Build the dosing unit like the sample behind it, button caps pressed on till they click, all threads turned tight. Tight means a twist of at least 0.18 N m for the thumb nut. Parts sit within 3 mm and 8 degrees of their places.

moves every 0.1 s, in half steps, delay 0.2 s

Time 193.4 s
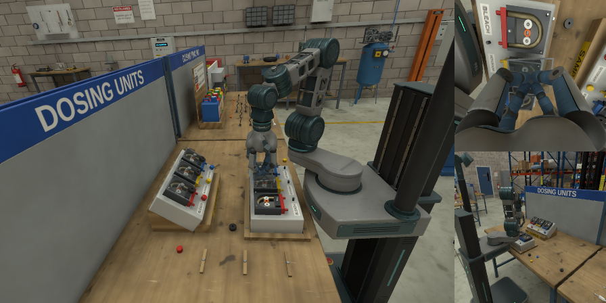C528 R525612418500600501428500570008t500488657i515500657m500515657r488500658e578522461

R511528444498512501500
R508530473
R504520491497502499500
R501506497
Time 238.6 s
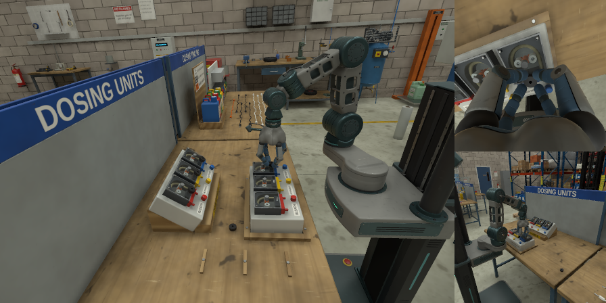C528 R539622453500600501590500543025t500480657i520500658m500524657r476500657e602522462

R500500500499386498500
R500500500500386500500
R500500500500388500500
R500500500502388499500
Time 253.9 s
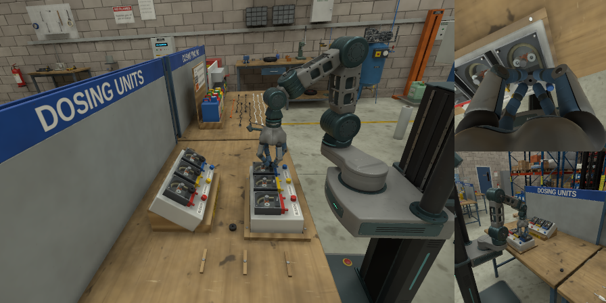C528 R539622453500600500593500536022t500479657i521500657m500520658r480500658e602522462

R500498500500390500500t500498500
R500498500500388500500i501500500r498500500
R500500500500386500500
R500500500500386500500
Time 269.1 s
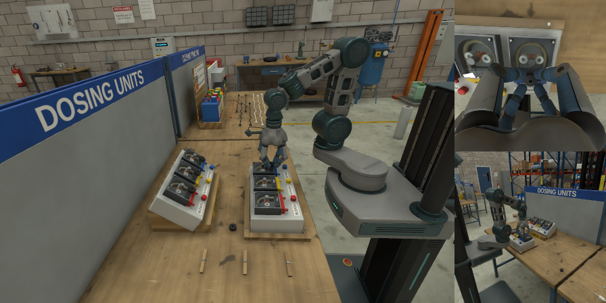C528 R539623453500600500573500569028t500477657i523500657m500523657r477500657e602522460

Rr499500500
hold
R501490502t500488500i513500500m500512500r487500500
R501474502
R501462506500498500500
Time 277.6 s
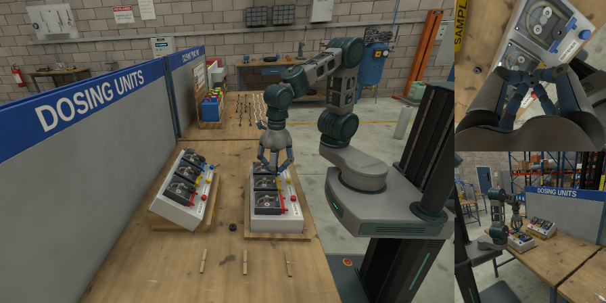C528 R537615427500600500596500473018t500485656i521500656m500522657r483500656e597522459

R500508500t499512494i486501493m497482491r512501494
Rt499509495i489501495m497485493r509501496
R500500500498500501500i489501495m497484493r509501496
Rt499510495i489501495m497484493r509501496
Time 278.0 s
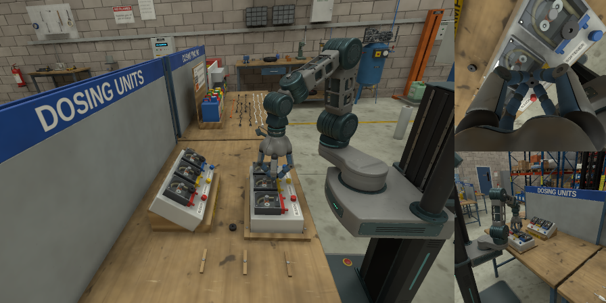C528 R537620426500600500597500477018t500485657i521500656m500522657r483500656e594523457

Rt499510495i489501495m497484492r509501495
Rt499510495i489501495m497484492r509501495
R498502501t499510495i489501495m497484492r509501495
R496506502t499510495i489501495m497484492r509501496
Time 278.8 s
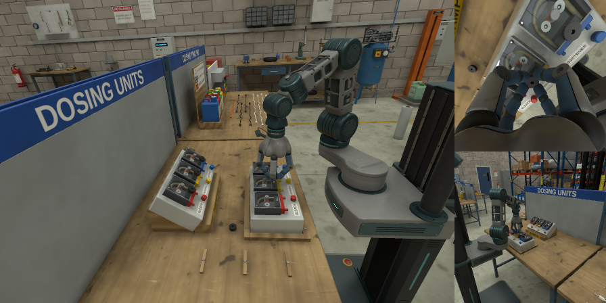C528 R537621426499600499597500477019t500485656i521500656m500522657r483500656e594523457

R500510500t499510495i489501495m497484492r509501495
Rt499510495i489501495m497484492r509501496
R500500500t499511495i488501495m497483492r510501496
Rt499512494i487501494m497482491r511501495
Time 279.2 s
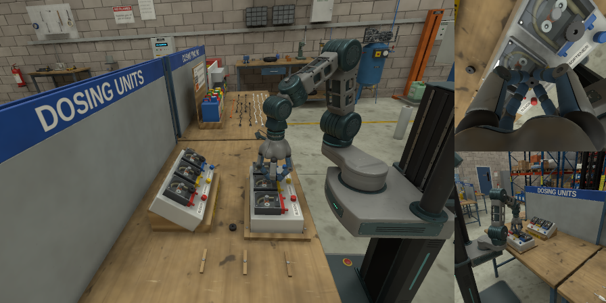C528 R537623426499600499597500477019t500485657i521500656m500522657r483500656e593523456

Rt499512494i487501494m497482491r511501494
Rt499512494i487501494m497482491r511501494
Rt499512494i487501494m497482491r511501494
Rt499512494i487501494m497482491r511501495
R500500500500510500500t499510495i490501496m497485493r509501496
R500500500502550499500t499510495i491501496m497486493r508501496
R499500503501592497500t499510495i491501496m497485493r508501496
R499500503500610500500t499510495i490501496m496485493r509501496
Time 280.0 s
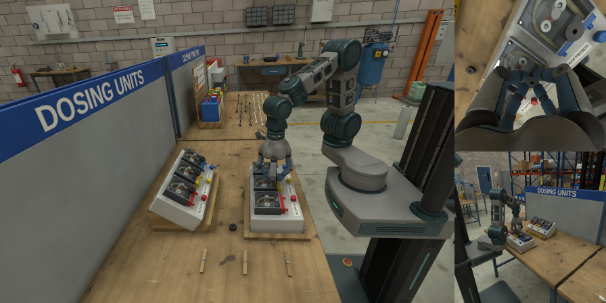C528 R537623426500600499597500474019t500485657i521500656m500522657r483500656e593523456

R501498502500612500500t499511495i488501495m496483492r511501495
R501500502500614500500t499512494i486501494m496481491r512501494
R501500502500614500500t499513493i486501493m496481490r513501493
R503500501500614500500t499513493i486501493m496481490r512501494
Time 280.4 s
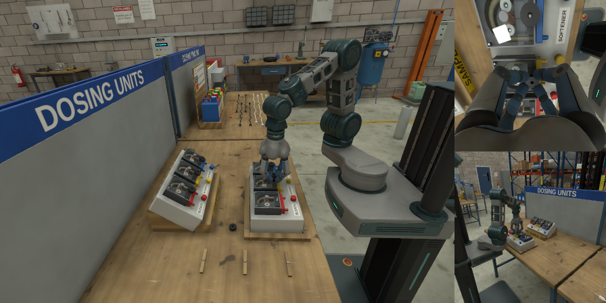C528 R537623427500600500555500416019t500484657i521500656m500522657r483500656e593524456

R503500501500612500500t499513493i486501493m496481490r512501494e508506498
R503498501500612500500t499513494i486501494m496481491r512501494
R503498501500614500500t499513493i486501493m496482491r512501494
R502500499500614500500t499513494i486501494m496481491r512501494
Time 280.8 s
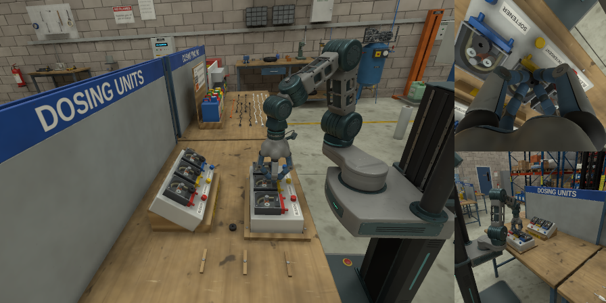C528 R537623427500600500475500403018t500485657i521500656m500522657r483500656e594524456

R504500498500614500500t499513493i486501493m496481490r512501494
R502500499500612500500t499513493i486501493m496481490r512501494
R501500497500612500500t499513493i487501494m496481491r512501494e506506495
R501500497500614500500t499513493i487501494m496482491r512501494
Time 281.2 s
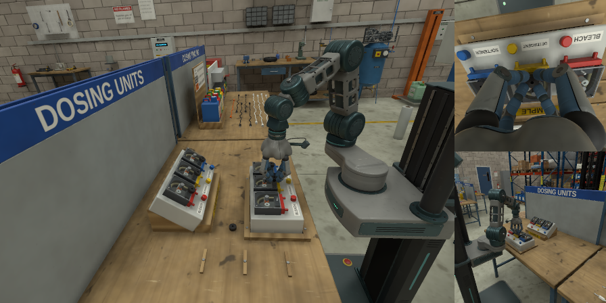C528 R538623427500600500412500453018t500485657i521500656m500522657r483500656e595524456

R501500497500614500500t499513493i487501494m496481491r512501494
R500500496500612500500t499512493i487501493m496481490r512501493
R500500496500614500500t499513493i487501493m496481490r512501493
R498500496500614500500t499512494i487501494m496481491r513501494e506506495
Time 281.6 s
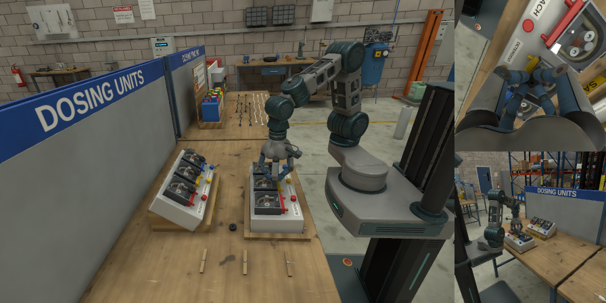C528 R538623427500600500406500534018t500485657i521500656m500522657r483500656e596525455

R498498496500612500500t499512494i487501494m496481491r512501494
R499498498500612500500t499512493i487501494m496481491r513501494
R497500499500614500500t499513493i487501494m496481490r512501494
R497500499500614500500t499513493i487501494m496481490r512501494
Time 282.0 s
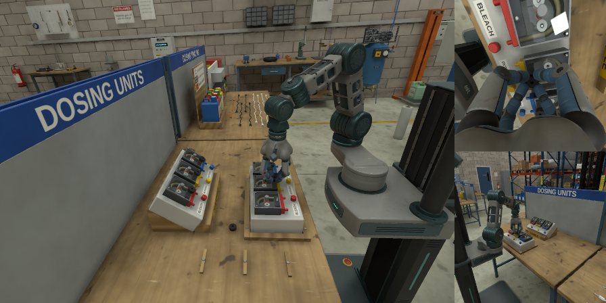C528 R538623426500600500461500592019t500485657i521500656m500522657r483500656e596526454

R497500499501614502500t499513493i487501494m495481490r513501494
R497500499500612500500t499513494i487501494m495481491r513501494
R497498499500602500500t499513493i487501494m495481490r513501493
R498500501500562500500t499513493i487501494m495481490r512501493
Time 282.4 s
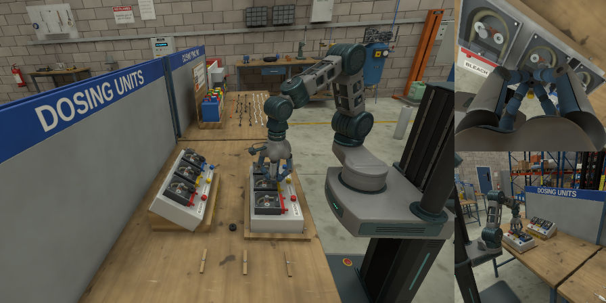C528 R538623426500600500542500591018t500485657i521500656m500522657r483500656e596527453

R500500500500522500500t499513493i487501494m495481490r512501493
Rt499511494i490501495m495484492r510501495
R500498500500500500500t499509495i492501496m496486493r508501496
Rt499507496i493501497m497489495r507501497
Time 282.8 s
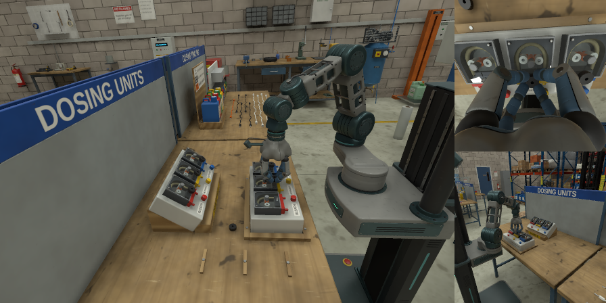C528 R537623426500600500579500561018t500485657i521500656m500522657r483500656e596527453

R500500500t500502499i498500499m499497499r502500499
R500498500499496503500t500499500i501500500m500501500r499500500
R501492502501484502500t500497500i503500500m500503500r497500500
R503488505500464500500t500497500i503500500m500503500r497500500
R503490505500430500500
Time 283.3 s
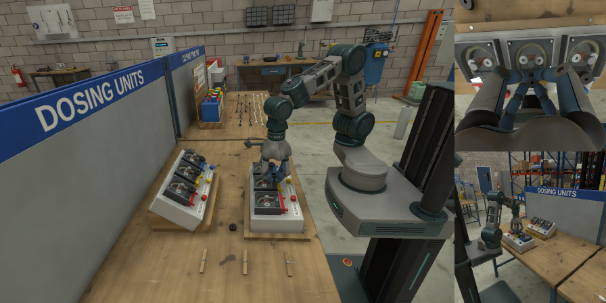C528 R537623426499600500578500563022t500483657i523500657m500524657r481500657e597527453

R501494502500402500500i499500500m500499500
R500498500500390500500i497500500m500497500
R499500498500388500500t500497500r499500500
R500500500502388499500t500496500i499500500m500499500r498500500
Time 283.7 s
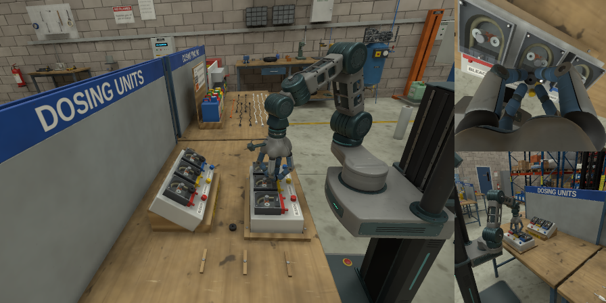C528 R538621426500600500533500594026t500481657i524500656m500525657r479500657e597526454

R500500500502388499500i501500500
R500500500500388500500i502500501r498500501e500500500
R500500500500388500500t500499501
R501500502500388500500
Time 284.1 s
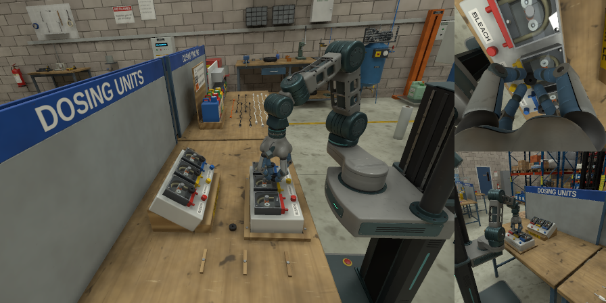C528 R537621426500600500453500588028t500477657i523500657m500523657r477500657e596525455

R498500501500388500500m500501500r499500500
R500500500500388500500
R500498500500390500500
R500500500502388499500
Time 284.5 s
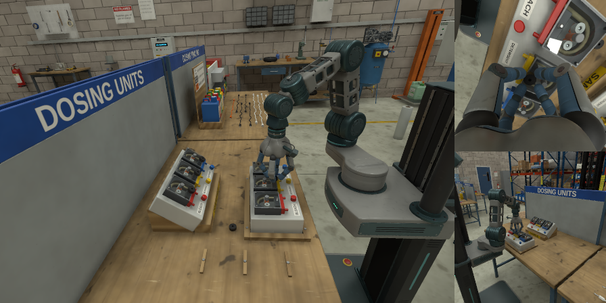C528 R537621427500600500403500526029t500476658i524500657m500524657r476500657e596524456

R499500498502388499500
R500500500500388500500
R500500500500388500500
R500500500501388502500
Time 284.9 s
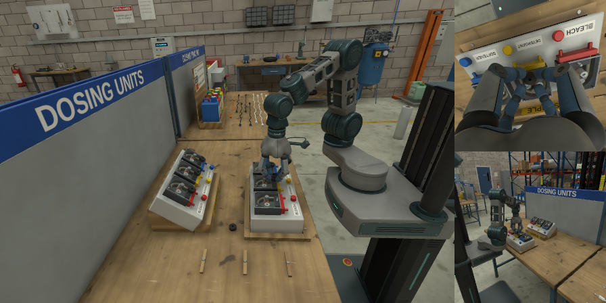C528 R537621426500600500415500447030t500476658i524500657m500524657r476500657e595523456

R500500500501388502500e504502498
R500500500500390500500
R502500499500390500500
R499500498500388500500
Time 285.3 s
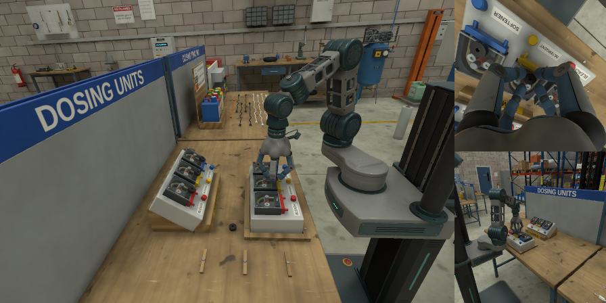C528 R537621426500600500481500402030t500476658i524500657m500524657r476500657e595523457

R500500500502388499500
R501500502501388502500
R500500500501388502500
R500500500500388500500
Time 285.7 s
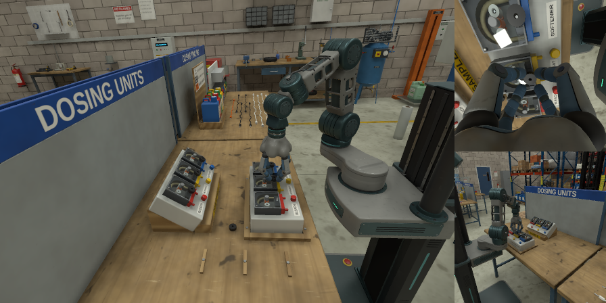C528 R537621426500600500559500419030t500476658i524500657m500524657r476500657e594523457

R500500500500388500500
R500502500500388500500
R500504500501398502500
R500504500501438502500
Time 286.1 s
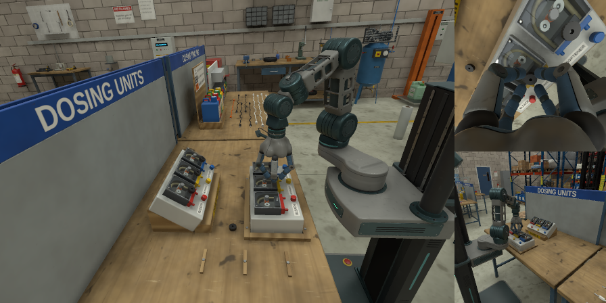C528 R537621426500600500599500488030t500476658i524500657m500524657r476500657e594522457

hold
R500500500500498500500
hold
Rt500506499i495500500m500496500r504500500
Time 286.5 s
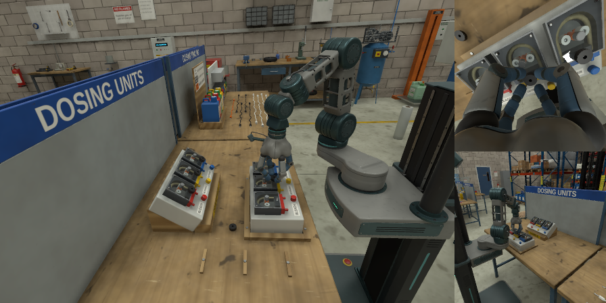C528 R538622426499600500597501526030t500476658i524500657m500524657r476500657e594522457

R500502500502506499500
R501506502501512497500t500506500i495500500m500496500r504500500
R502506499499514498500t500499500i499500500m500496500r505500500
R503504501500524500500t500501499i497500499m500498499r501500499
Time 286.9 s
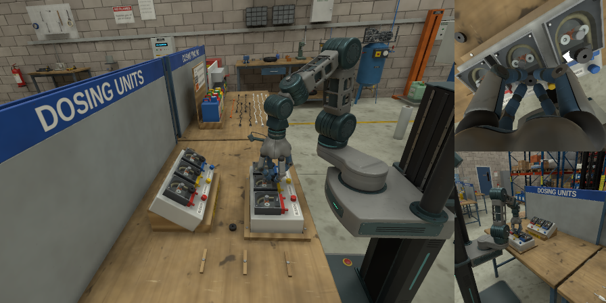C528 R537622426500600500597500523023t500480657i521500658m500522657r479500657e593522457

R503504501500558500500t500506497i490500496m500491496r508500496
R500504500500594500500t500512495i483500492m500486493r514500493
R500502500500610500500t500513494i480500490m500483492r517500492e503506496
R502502499502614499500m500483491r516500492
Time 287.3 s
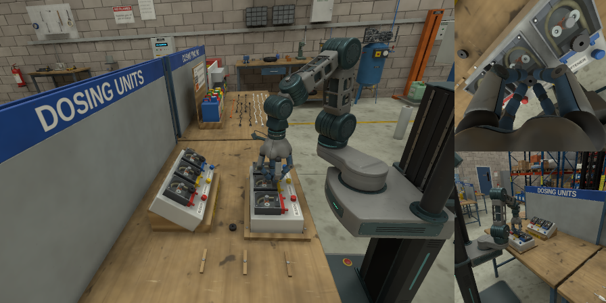C528 R537622426500600500600500492022t500480657i521500658m500521657r480500657e593522457

R503502501500614500500
R502502499499614498500m500484492
R502502499500614500500
R502502499500612500500
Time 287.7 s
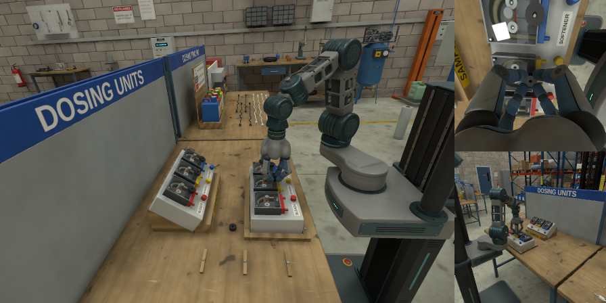C528 R537622427500600500562500422020t500481657i520500658m500520657r481500657e593523456

R502502499500612500500
R502502499500614500500e502506495
R502502499499614498500
R502502499500612500500
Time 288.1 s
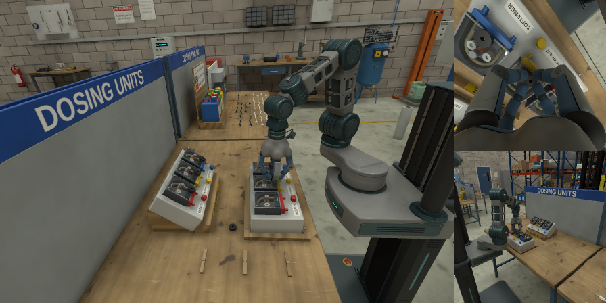C528 R537622427500600500485500401020t500481657i520500657m500520657r481500657e594523456

R500502500500612500500
R500502500500612500500
R500502500500612500500
R500502500499612498500e504506495
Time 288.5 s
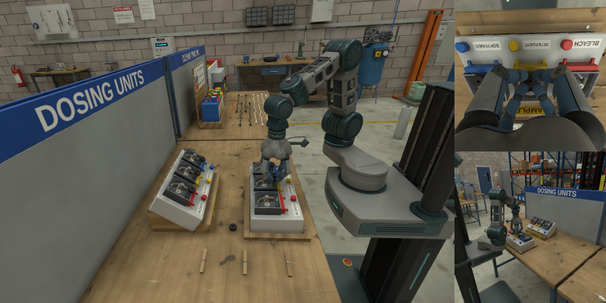C528 R538622427500600500417500444019t500481657i519500657m500520657r481500657e594524456

R500502500500614500500
R500502500500614500500
R500502500500612500500
R500502500500612500500
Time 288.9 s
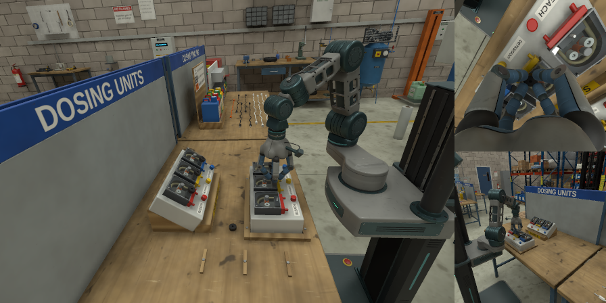C528 R538622427500600501403500523019t500481657i519500657m500520657r481500657e595524455

R500502500500612500500
R500502500500612500500
R500502500501612502500e509508495
R500502500501612502500i482499490m501484492r515499492
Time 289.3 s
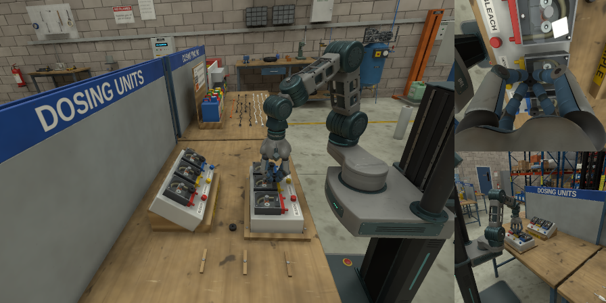C528 R538622426501600500451500587019t500481657i519500657m500520657r481500657e595525455

R500502500500614500500i482499490m501484492r515499492
R500502500500614500500i481499490m501484492r515499493
R501502502500612500500i482499490m501484492r515499492
R501502502500602500500i482499490m501484492r515499492
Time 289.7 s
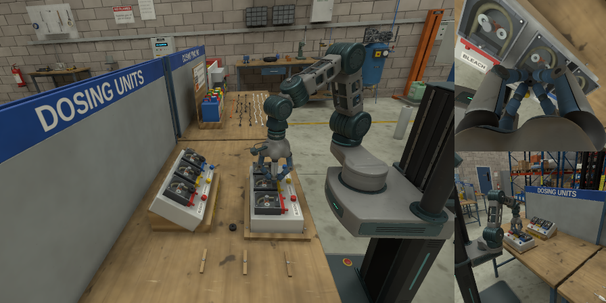C528 R537622426501600500531500595019t500481657i519500657m500520657r481500656e596526454

R500502500500562500500i482499490m501484492r515499492
R502502499500522500500i482498490m501484492r515498492
Ri482498490m501484492r515498492
Ri482498490m501484492r515498493
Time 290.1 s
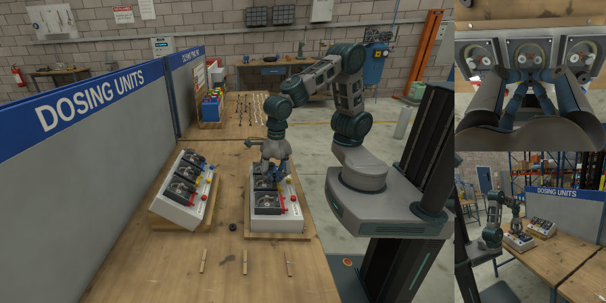C528 R537622426500600500578500562019t500481657i519500657m500520657r481500656e596526454

Rt500508496i487499493m501489494r510499495
R503500501t500502499i496500499m500497499r503500499
R503498501500496500500t500499500i501500500m500501500r499500500
R502494499502482499500t500497500i503500500m500503500r497500500
R500490500502460499500m500503500
R500490500500426500500m500502500e504498500
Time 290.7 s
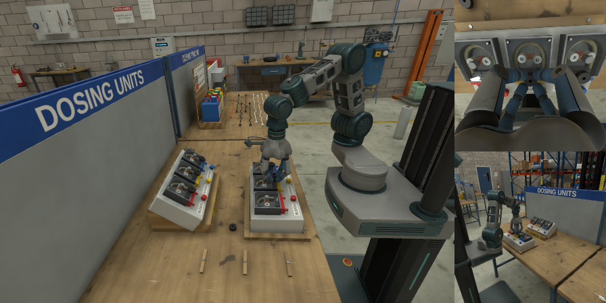C528 R538622426500600500578500563022t500480657i521500658m500520657r480500657e597526454

R500496500498396501500t500499500i501500500e504500500
R500498500500382500500t500498500i501500500m500501500r499500500
R498500501500380500500i501500500r498500500
R498500501500380500500r498500501
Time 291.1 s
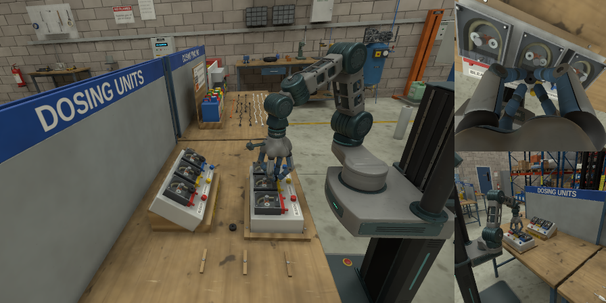C528 R538621426500600500538500592026t500478657i523500657m500523657r478500657e597526454

R500500500500380500500
R500500500500380500500
R500500500499380498500
R500500500500380500500
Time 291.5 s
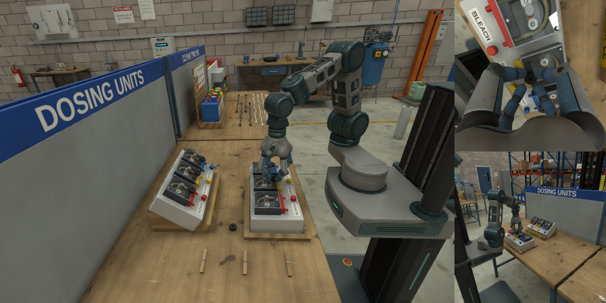C528 R538621427500600500453500588029t500476657i524500657m500524657r476500657e596525455

R500500500500380500500
R500500500502380499500e499502498
R500500500502380499500
R502500499500380500500
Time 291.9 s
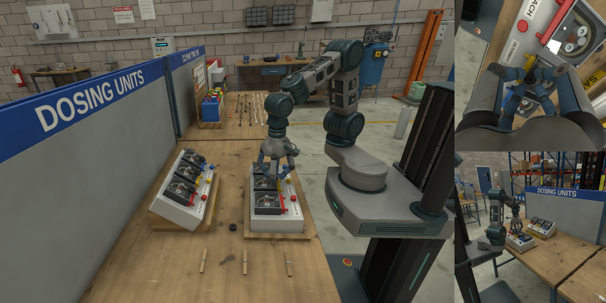C528 R538621427500600500402500520029t500476657i524500657m500524657r476500658e595524456

R500500500500380500500
R498500501500380500500
R500500500500380500500
R499500498500380500500
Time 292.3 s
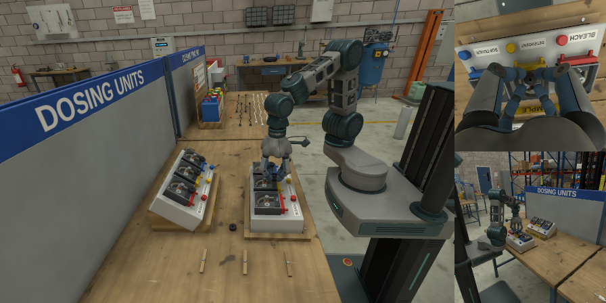C528 R538621427500600500422500437029t500476657i524500657m500524657r476500658e595524456

R500500500502380499500
R500500500502380499500
R500500500500378500500
R500500500500380500500
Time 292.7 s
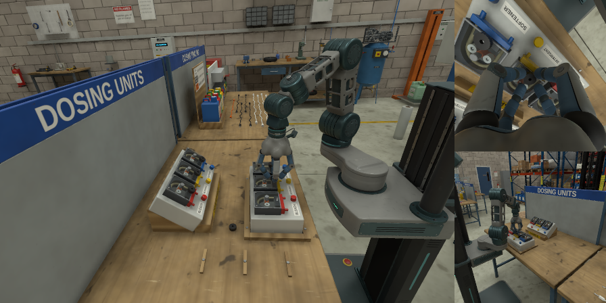C528 R538621427500600500499500400029t500476657i524500657m500524657r476500658e594523457

R500500500500380500500
R500500500500380500500
R500500500500380500500
R500502500500380500500
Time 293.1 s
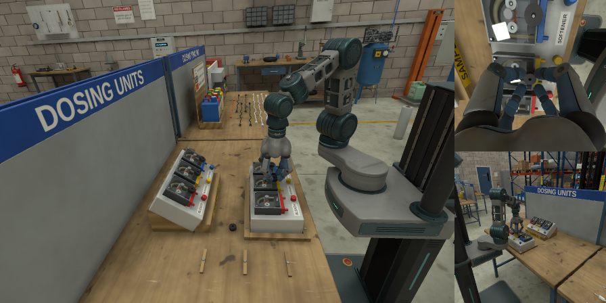C528 R538621427500600500577500436029t500476657i524500657m500524657r476500658e594522457

R500504500500390500500
R500504500500434500500
R500502500500476500500
hold
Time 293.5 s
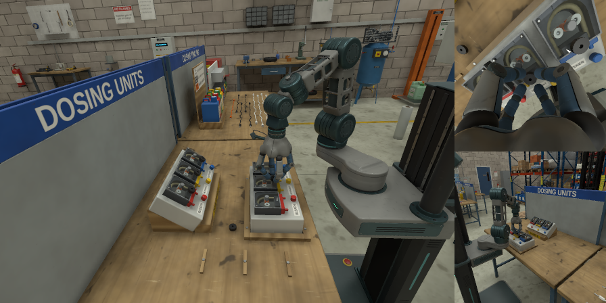C528 R538621427500600500599500516029t500476657i524500657m500524657r476500658e593522457

hold
R502504499501506502500t500504500i495500500m500496500r505500500
R502508499501512502500
R500506500500514500500t500504500i495500500r505500500
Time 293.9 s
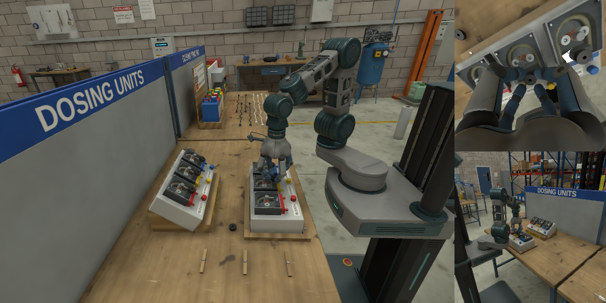C528 R538621427500600500596500527029t500476657i524500657m500524657r476500658e593522457

R500504500500522500500t500499500i501500500m500496500r505500500
R500502500500554500500t500502499i496500498m500498499r504500498
R500502500500590500500t500506497i489500495m500491496r510500495e505506497
R500502500500610500500t500511495i482500491m500485492r516500491
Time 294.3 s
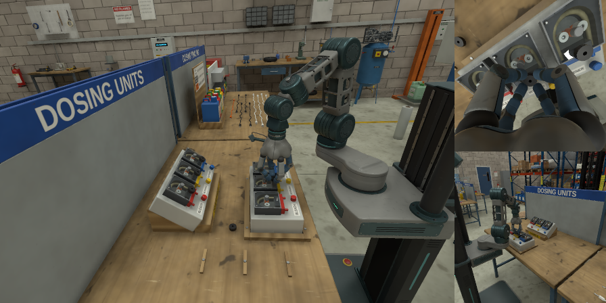C528 R538622426500600500599500516023t500479657i521500658m500521657r480500658e593522457

R501500502498614501500t500511495i481500490m500483491r518500490
R500500500498612501500i482500491
R500500500500612500500r517500491
R500500500500612500500
